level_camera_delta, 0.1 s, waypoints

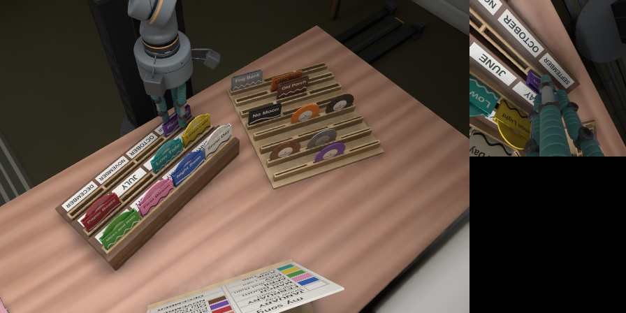R -126 699 554, 0 100 0, -75 0 66, 26. Base. Camera 764, 0 84 54, 100 0 0

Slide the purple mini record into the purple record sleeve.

R500485499499500500500 B500500500
